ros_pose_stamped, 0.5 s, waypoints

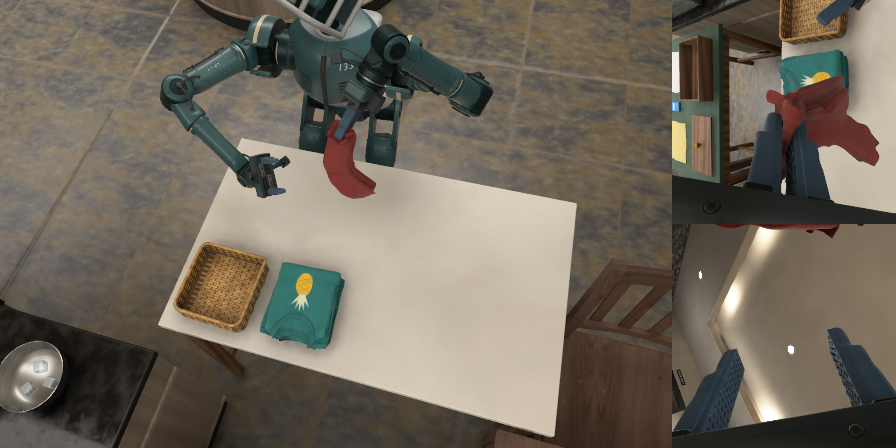R 515 -7 339, 33 64 69, -68 -35 65, 65. L 473 161 508, 57 -37 -73, -72 20 -66, 5. Base. Camera 1118 411 1407, -42 -20 -88, -28 96 -8
right_pose: {position: {x: 0.5154, y: -0.0074, z: 0.3392}, orientation: {x: 0.002, y: 0.393, z: 0.821, w: 0.414}}
right_gripper: {position: 0.0653}
left_pose: {position: {x: 0.4727, y: 0.1610, z: 0.5079}, orientation: {x: -0.535, y: 0.762, z: -0.338, w: 0.140}}
left_gripper: {position: 0.0053}
base: {forward: 0.0000, left: 0.0000, turn_left: 0.000}

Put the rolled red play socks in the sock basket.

right_pose: {position: {x: 0.4871, y: 0.0447, z: 0.2974}, orientation: {x: -0.241, y: 0.409, z: 0.695, w: 0.541}}
left_pose: {position: {x: 0.4724, y: 0.1612, z: 0.5084}, orientation: {x: -0.534, y: 0.762, z: -0.339, w: 0.141}}
left_gripper: {position: 0.0033}
base: {forward: 0.0000, left: 0.0001, turn_left: 0.000}
